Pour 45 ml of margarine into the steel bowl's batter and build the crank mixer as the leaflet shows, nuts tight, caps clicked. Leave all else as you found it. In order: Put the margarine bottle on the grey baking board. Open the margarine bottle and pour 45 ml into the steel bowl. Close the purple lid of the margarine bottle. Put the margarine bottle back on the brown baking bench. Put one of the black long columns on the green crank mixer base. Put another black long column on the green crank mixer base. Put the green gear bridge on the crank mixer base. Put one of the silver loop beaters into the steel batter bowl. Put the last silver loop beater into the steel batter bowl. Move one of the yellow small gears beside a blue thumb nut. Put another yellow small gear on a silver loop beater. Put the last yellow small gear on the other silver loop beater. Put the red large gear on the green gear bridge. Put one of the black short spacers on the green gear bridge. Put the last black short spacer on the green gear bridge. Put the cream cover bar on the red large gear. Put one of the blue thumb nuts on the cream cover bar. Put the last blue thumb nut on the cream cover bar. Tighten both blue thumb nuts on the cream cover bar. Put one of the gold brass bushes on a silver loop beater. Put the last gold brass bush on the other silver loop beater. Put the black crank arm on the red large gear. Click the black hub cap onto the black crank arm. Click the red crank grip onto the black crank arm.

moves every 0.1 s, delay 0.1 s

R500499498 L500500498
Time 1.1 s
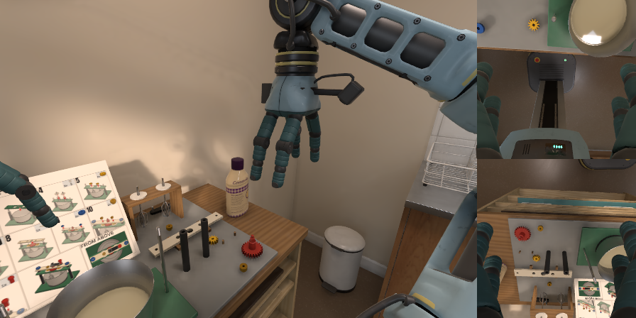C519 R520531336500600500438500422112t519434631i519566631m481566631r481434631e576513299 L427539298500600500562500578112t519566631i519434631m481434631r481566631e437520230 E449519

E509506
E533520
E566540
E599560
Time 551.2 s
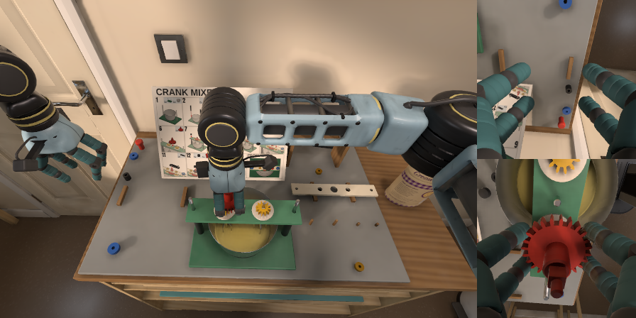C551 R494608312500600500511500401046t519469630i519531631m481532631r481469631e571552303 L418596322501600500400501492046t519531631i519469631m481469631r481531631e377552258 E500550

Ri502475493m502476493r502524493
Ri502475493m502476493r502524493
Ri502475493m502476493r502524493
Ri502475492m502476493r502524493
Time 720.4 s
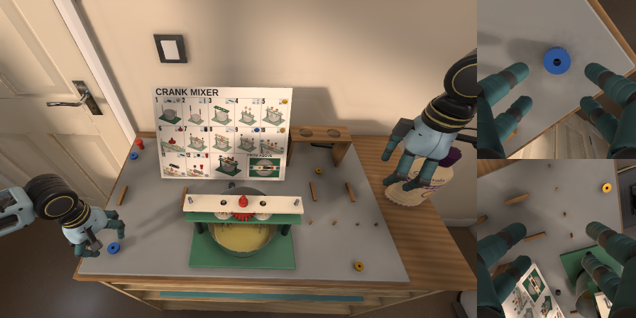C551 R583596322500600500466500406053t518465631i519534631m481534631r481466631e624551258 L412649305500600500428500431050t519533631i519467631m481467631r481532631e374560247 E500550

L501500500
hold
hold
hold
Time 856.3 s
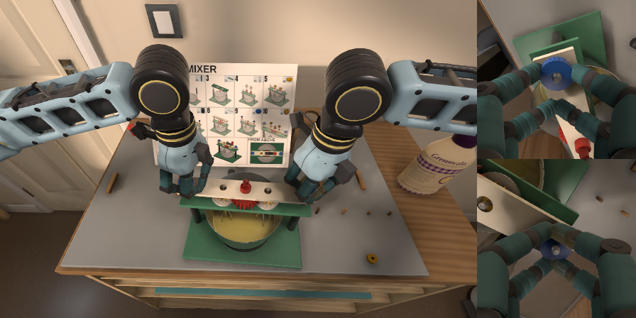C550 R530590308499600500590500544000t519489630i519502628m481503627r481490630e603536282 L474590311501600500539500592020t519518630i519482631m481496625r481504625e401549292 E500550

Rt499500500i500504502m500505503
Ri500505502
Rm500506503
Rr500501500
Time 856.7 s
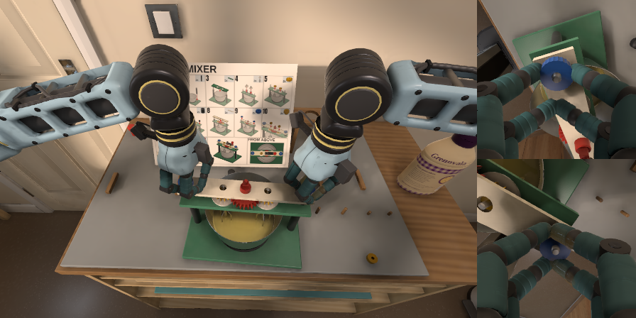C550 R530590308500600500590500544000t518489630i519502628m481503628r481490631e603536282 L474590311501600500539500592020t519518630i519482631m481496625r481504625e401549293 E500550

hold
hold
hold
hold
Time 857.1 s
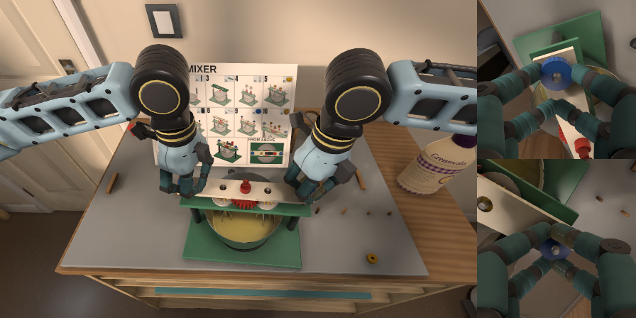C550 R530590308500600500590500544000t518489630i519502628m481503628r481489631e603536282 L474590311501600500539500592020t519518630i519482631m481496625r481504625e401549293 E500550

hold
hold
hold
hold
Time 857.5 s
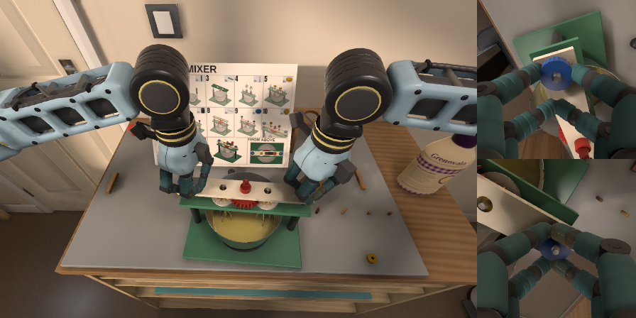C550 R530590308500600500590500544000t518489630i519502628m481503628r481489631e603536282 L474590311501600500539500592020t519518630i519482631m481496625r481504625e401549293 E500550

hold
hold
hold
Lt500461475i500553445
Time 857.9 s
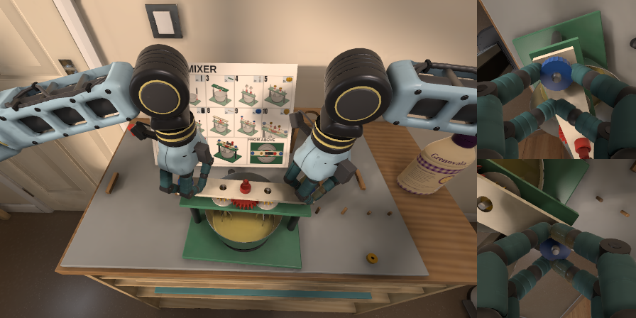C550 R530590308500600500590500544000t518489630i519502628m481503628r481489631e603536282 L474590311501600500539500592020t519518630i519482631m481496625r481504625e401549293 E500550

hold
hold
hold
hold
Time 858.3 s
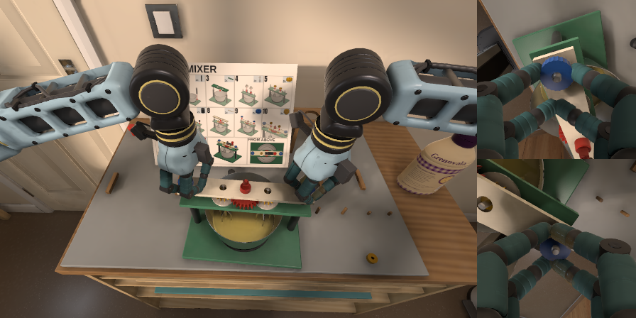C550 R530590308500600500590500544000t518489630i519502628m481503628r481489631e603536282 L474590311501600500539500592020t519518630i519482631m481496625r481504625e401549293 E500550

hold
hold
hold
hold
